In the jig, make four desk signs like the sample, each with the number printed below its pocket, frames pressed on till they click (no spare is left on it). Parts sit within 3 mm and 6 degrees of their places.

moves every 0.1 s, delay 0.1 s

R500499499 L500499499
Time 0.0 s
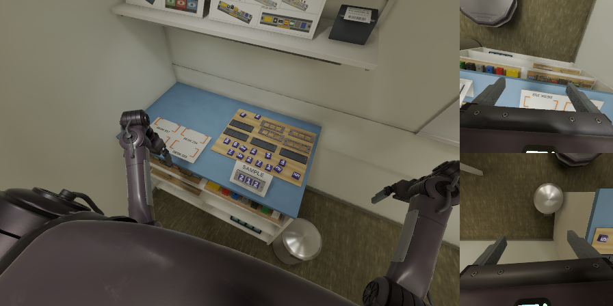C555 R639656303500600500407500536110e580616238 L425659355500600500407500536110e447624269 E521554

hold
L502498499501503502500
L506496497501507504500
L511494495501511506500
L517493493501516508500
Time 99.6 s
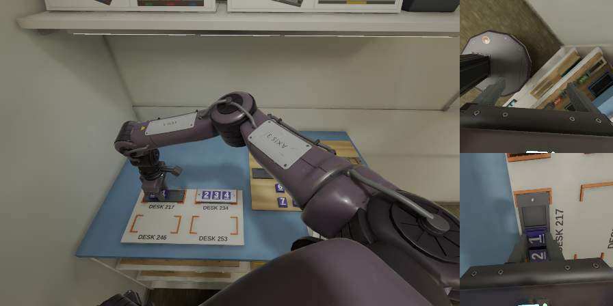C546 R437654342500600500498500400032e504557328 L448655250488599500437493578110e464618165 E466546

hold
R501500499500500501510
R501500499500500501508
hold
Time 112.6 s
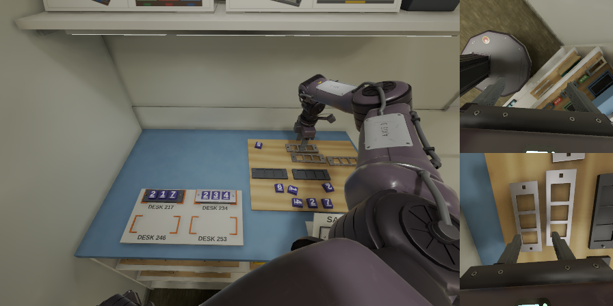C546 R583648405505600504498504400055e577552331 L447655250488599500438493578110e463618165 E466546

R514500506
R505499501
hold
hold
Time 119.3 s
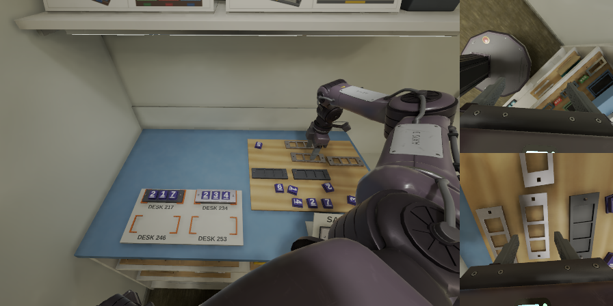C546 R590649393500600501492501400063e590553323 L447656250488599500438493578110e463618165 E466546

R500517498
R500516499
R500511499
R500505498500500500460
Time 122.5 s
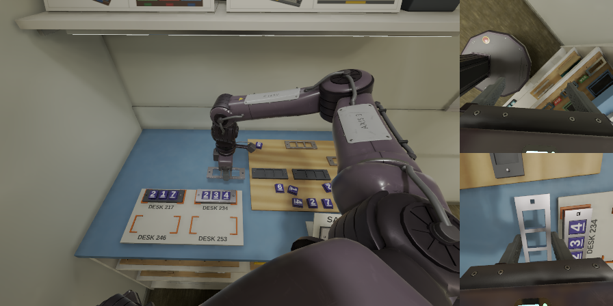C546 R493647361500600500496500400051e560549337 L448656250488599500437493578110e463618165 E466546

R444498480
R444498480e448499500
R444499480500499500500e445495496
R444499481e446499492
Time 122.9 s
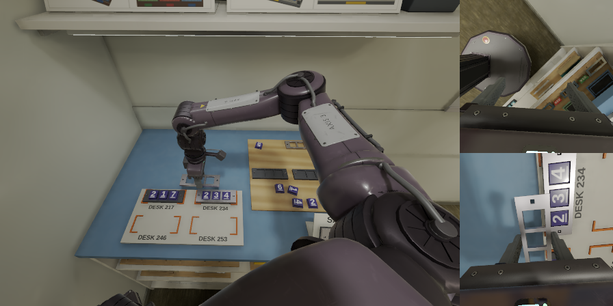C546 R468647352500600500496500400051e539551339 L448656250488599500437493578110e463618165 E466546

R446500481e448505488
R449501482e449507482
R456503484501499501500
R466504488501499501500
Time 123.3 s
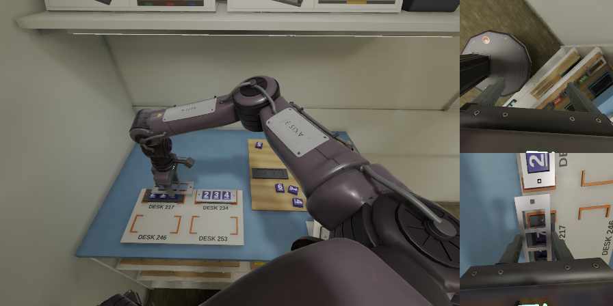C546 R445647344500600499497499400051e515551334 L448656250488599500437493578110e464618165 E466546

R481503493
R492501496
R498500499
hold
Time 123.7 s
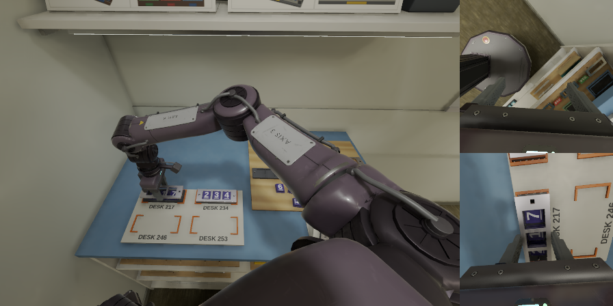C546 R437649342500600500498500400051e506554329 L448656250488599500438493578110e464618165 E466546

hold
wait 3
R502499500
hold
hold
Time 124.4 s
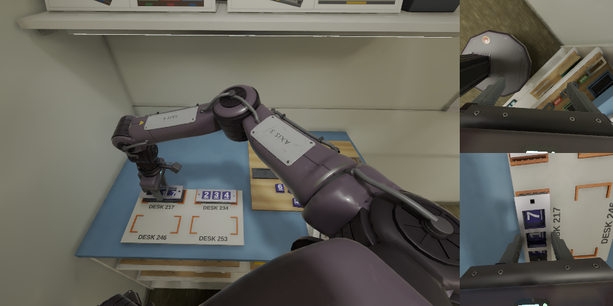C546 R437649342500600500498500400051e505554329 L448656250488599500437493578110e464618165 E466546

R501499499
hold
R501500499
R502503499
R503506499
R502507499
R501506500
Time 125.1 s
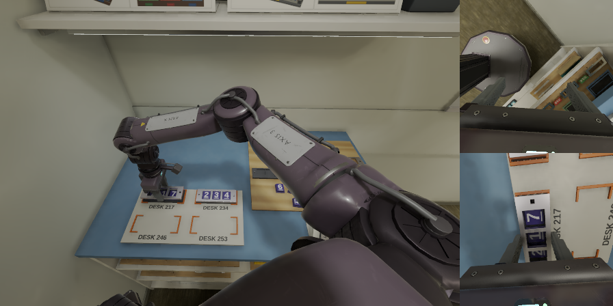C546 R438651342500600500498500400051e506555329 L448656250488599500437493578110e464618165 E466546

R501506500
R501506499
hold
hold
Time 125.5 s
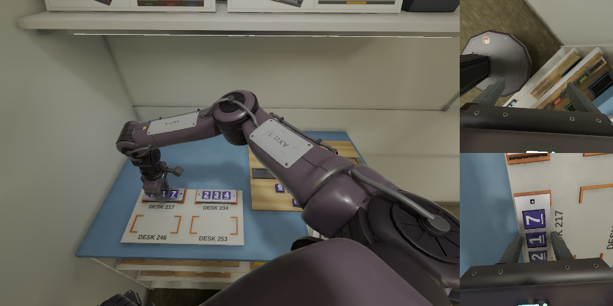C546 R438654342500600500498500400051e505557329 L448656250488599500437493578110e464618165 E466546

R501503499
R501506500
R501509500
R501511500
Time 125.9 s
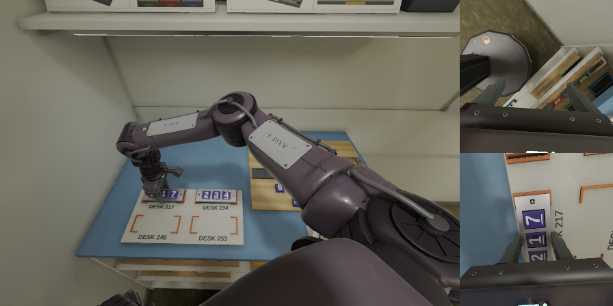C546 R437654343500600500498500400051e504557329 L448656251488599500438493578110e463618166 E466546

R501512500
R501512499
hold
R501511499
R501507499
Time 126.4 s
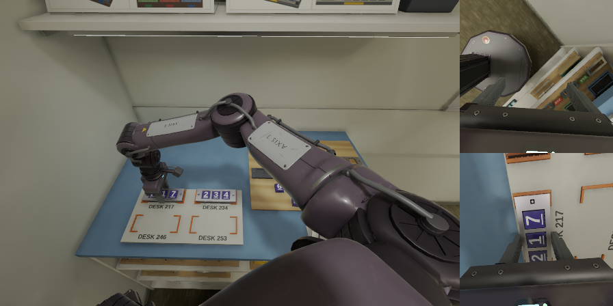C546 R437655343500600500498500400051e503558329 L447656251488599500438493578110e463618167 E466546

R501503499
R501499499
R501497499
hold
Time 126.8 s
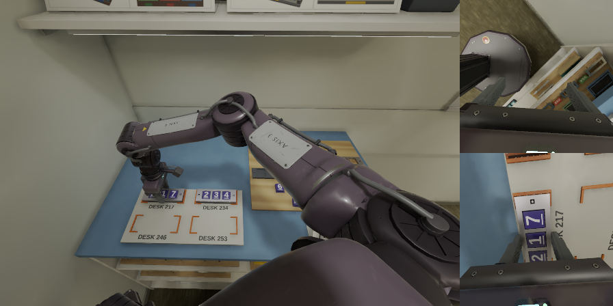C546 R437654342500600500498500400051e505557329 L448656251489599500437493578110e464618166 E466546

hold
R501497499
hold
hold
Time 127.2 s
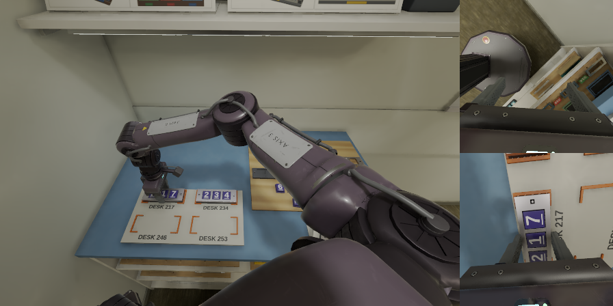C546 R438654342500600500498500400051e505557329 L448655250488599500437493578110e464618165 E466546

R501499499
hold
R501498499
hold
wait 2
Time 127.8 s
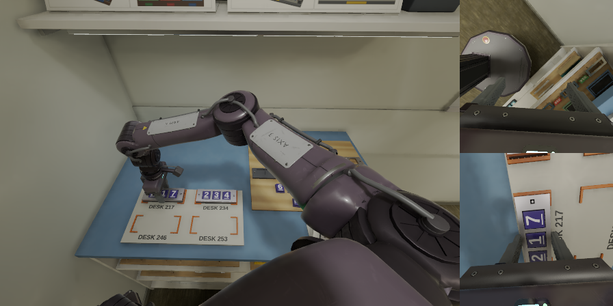C546 R438654342500600500498500400051e505557329 L448656250488599500437493578110e464618165 E466546

hold
hold
R501501499
R501502499
R501501499500501500500
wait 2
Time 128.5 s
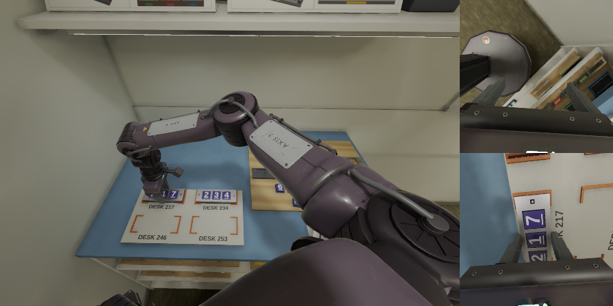C546 R438654342500600500497500400051e505557329 L448656250488599500437493578110e464618165 E466546

hold
R501500499500500500510
R501500499500500500508
hold
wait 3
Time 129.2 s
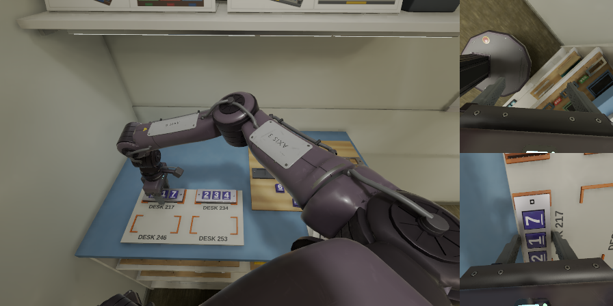C546 R438655342500600500497500400059e505557329 L448656250488599500437493578110e464618165 E466546

R501496500
R501490500
R503486500
R505486500
R513488502500500500504e511491507
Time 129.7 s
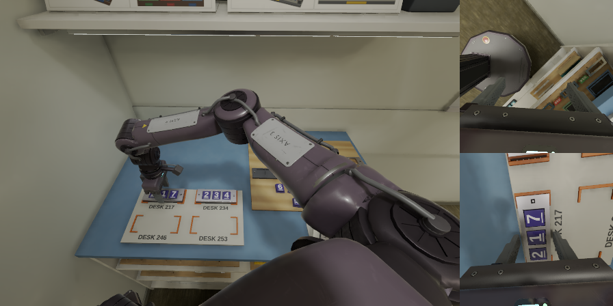C546 R438651342500600500497500400059e506556329 L448656250488599500437493578110e464618165 E466546

R524490505e522491512
R537493509e534492516
R548496512e544492517
R555498514
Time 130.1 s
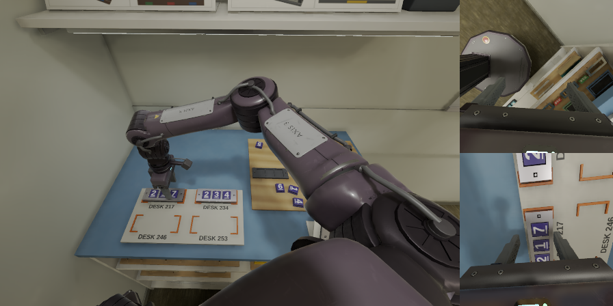C546 R448647345500600500497500400063e517551334 L448655250489599500437493578110e464618165 E466546

R557499514
R557499514
R557499513
R557499514e548496498
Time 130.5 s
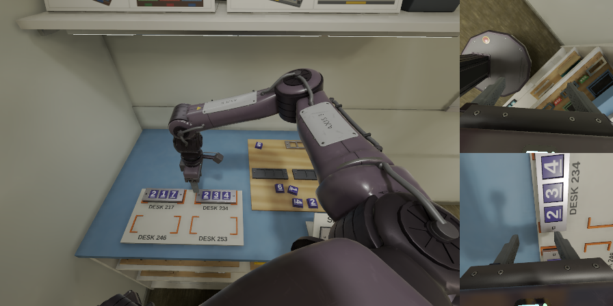C546 R472647351499600500497500400063e540550339 L448656250488599500438493578110e464618165 E466546

R557500514e547495494
R556500514 Le501502502
R557499513
R557499514
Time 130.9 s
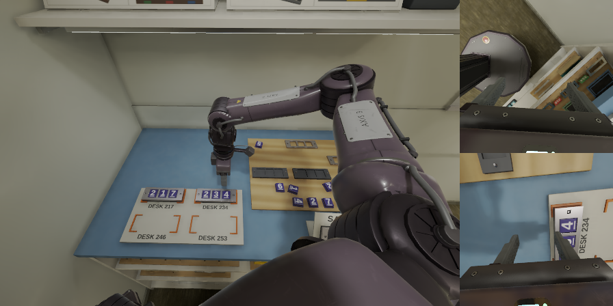C546 R498646358499600500497500400063e562547337 L448655250488599500438493578110e464618165 E466546

R557500514
R556499514
R554501512
R549502511
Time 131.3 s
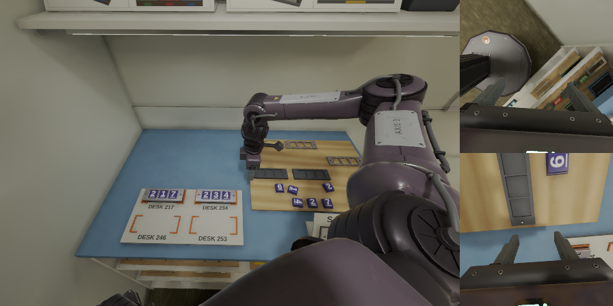C546 R523647365499600500497500400063e581549329 L448655250488599500438493578110e463618165 E466546

R540502510
R527502506
R514501503
R506500501
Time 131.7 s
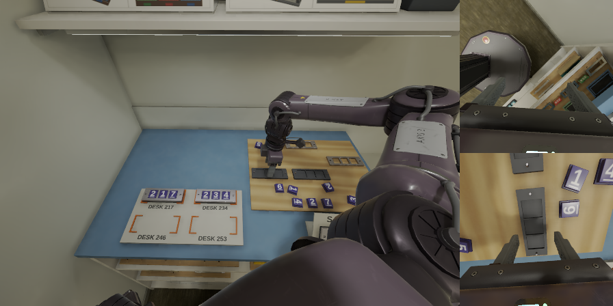C546 R540648369499600500497500400063e590551323 L447655250488599500438493578110e463618165 E466546

hold
hold
hold
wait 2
R498499498
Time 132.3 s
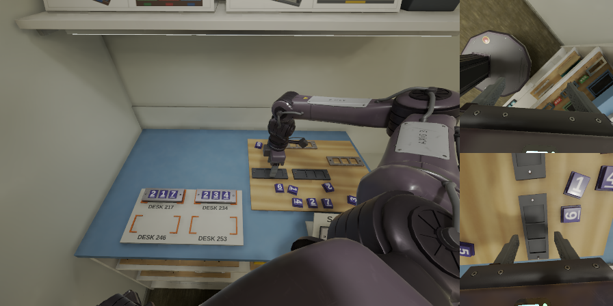C546 R542648370500600500497500400063e591551322 L447655250488599500437493578110e463618165 E466546

hold
hold
hold
R500506499
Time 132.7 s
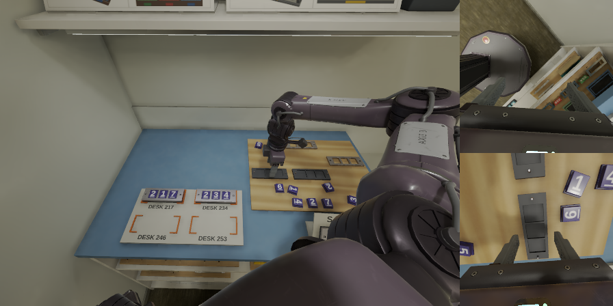C546 R542648369500600500497500400063e591551322 L447655250488599500437493578110e463618165 E466546

R500514500
R500518500
R500516500
R500511499
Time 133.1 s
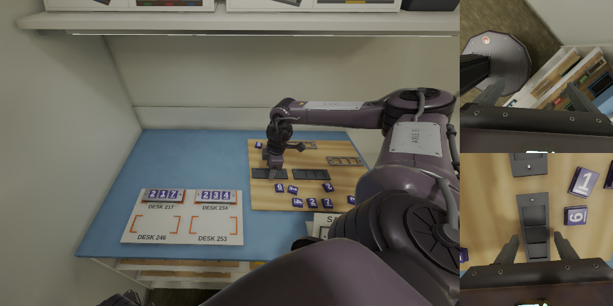C546 R542655370500600500497500400063e590552323 L447655250488599500438493578110e463618165 E466546

R500506498500501500460
R500502499500501500460
R499499499500500500460
hold
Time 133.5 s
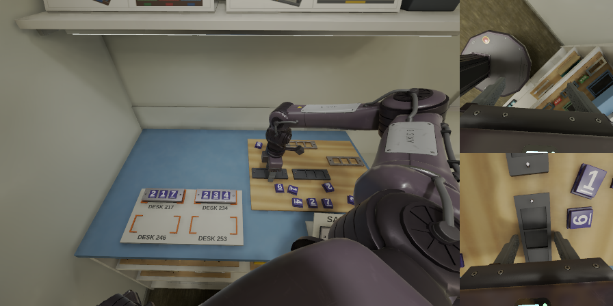C546 R542658370500600500496500400063e588553324 L447655250488599500437493578110e463618165 E466546

R500499499
hold
R500499498501500500460
R500499498501500500490
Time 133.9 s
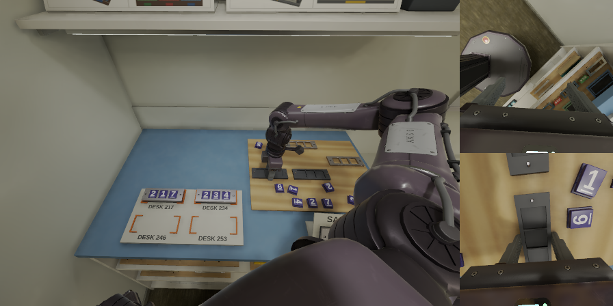C546 R542658370500600500497500400051e588553324 L447655250488599500438493578110e463618165 E466546

R500498499500500500490
R500493499500500500490
R499486499e502494498
R498481497
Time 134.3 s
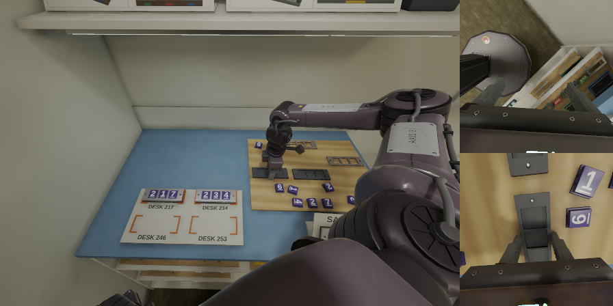C546 R542656370500600500497500400051e589553324 L447655250488599500437493578110e463618165 E466546

R495480494
R487482487
R479486479
R470491469
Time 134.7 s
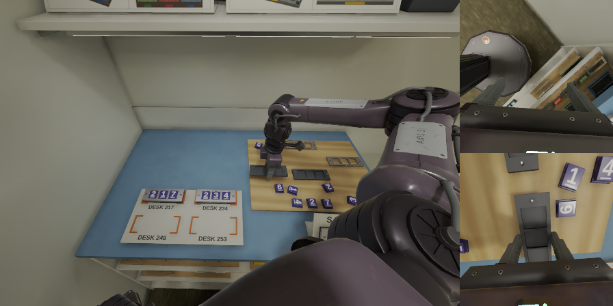C546 R538649366500600500497500400051e590551323 L447656250488599500438493578110e463618165 E466546

R464495463
R461498460e484496511
R460499459e479495514
R459499459e475497516
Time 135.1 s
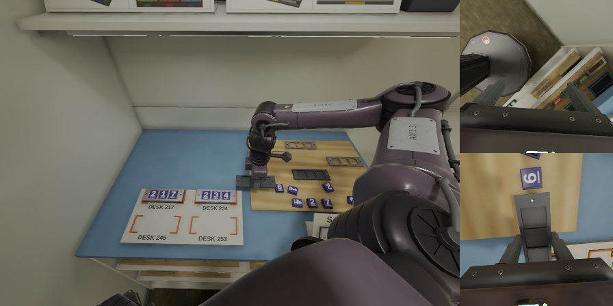C546 R522647350500600501497501400051e587550326 L447656250488599500438493578110e463618165 E466546

R460499458e470498517
R460499458e462496518
R460500458e458500517
R460502459e453502515
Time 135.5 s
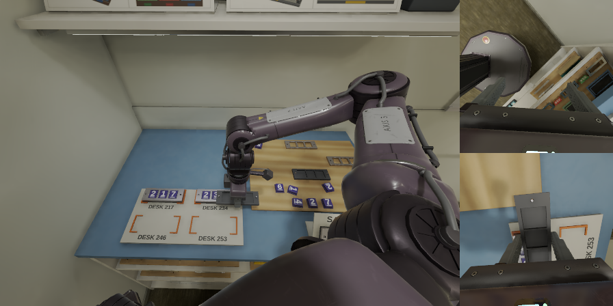C546 R504647332500600501497501400051e573548333 L448655250488599500437493578110e463618165 E466546

R462505461 Le500499501
R468507468e458506509
R476509475
R486508484
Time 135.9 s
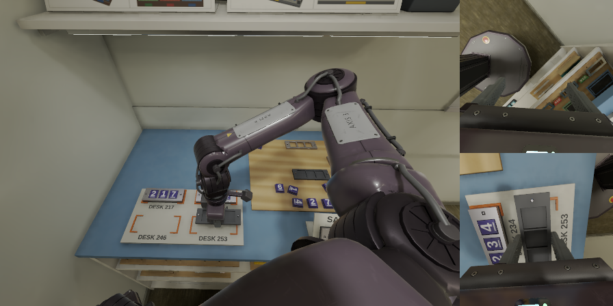C546 R489650317500600500497500400051e553549339 L448656250488599500437493578110e464618166 E466546

R493504493
R498501497
hold
hold
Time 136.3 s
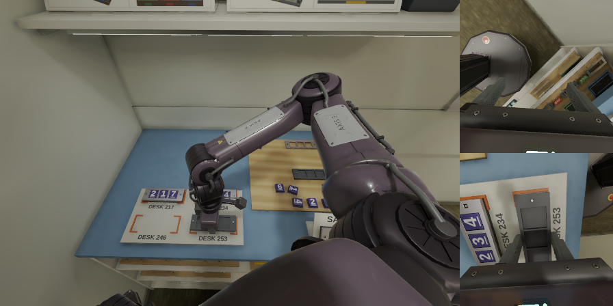C546 R486651314500600500497500400051e547552340 L448655250488599500438493578110e464618165 E466546

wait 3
R501500500
hold
hold
R500499499
hold
R500502499500499500500
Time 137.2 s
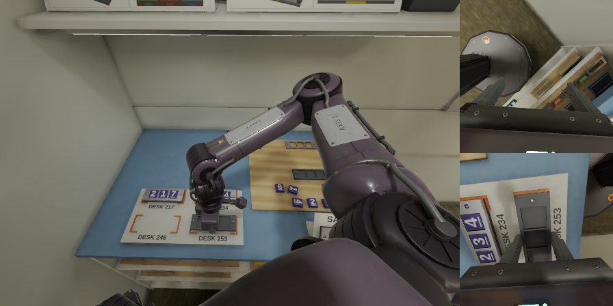C546 R486652314500600500497500400051e548552339 L448655250488599500437493578110e464618165 E466546

R500506500
R500509500
R500508499
R501506499
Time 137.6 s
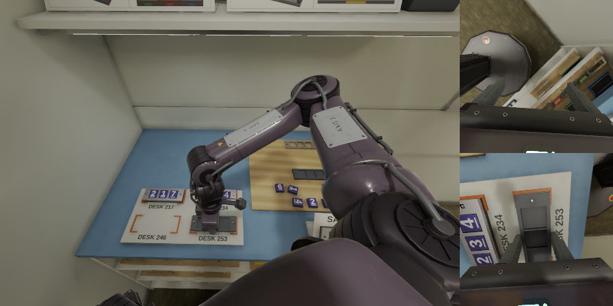C546 R486655314500600500498500400051e547553340 L448655250488599500437493578110e464618165 E466546

R501504499
R500503499
hold
hold
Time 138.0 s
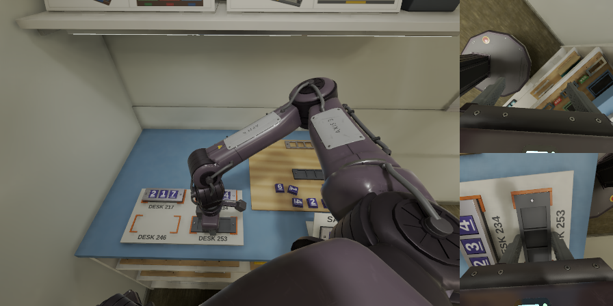C546 R486657314500600500498500400051e547554340 L448655250488599500437493578110e464618165 E466546

R500500499500500500510
R500500499500500500508
hold
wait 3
R501498499
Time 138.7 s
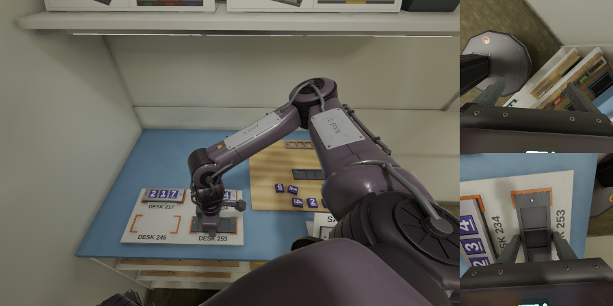C546 R486657314500600500498500400059e547555340 L448655250488599500438493578110e464618165 E466546

R501493499
R500487500
R502483501
R506482503500500500484
